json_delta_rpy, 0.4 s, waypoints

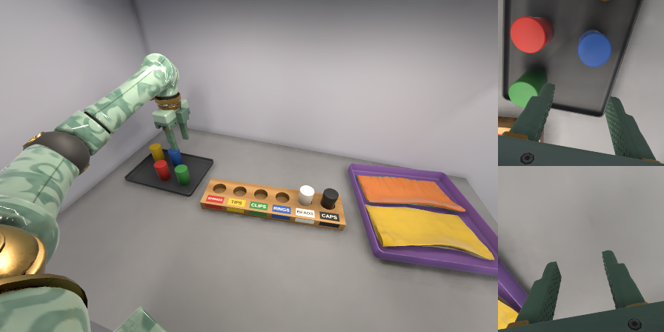R 433 -271 908, 1 -1 -100, -99 -14 -1, 45. L 521 518 919, 0 -1 -100, 97 24 0, 54. Base. Head 32 41. Camera 178 44 1287, 64 39 -66, 52 -85 0

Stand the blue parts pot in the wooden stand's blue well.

{"right": {"position": {"x": 0.1, "y": -0.1, "z": -0.1}}, "left": {"position": {"x": -5.4, "y": 41.8, "z": -10.7}, "rotation": {"roll": 0.3, "pitch": -0.1, "yaw": 0.0}}, "head": {"pan": -0.1, "tilt": 0.0}}
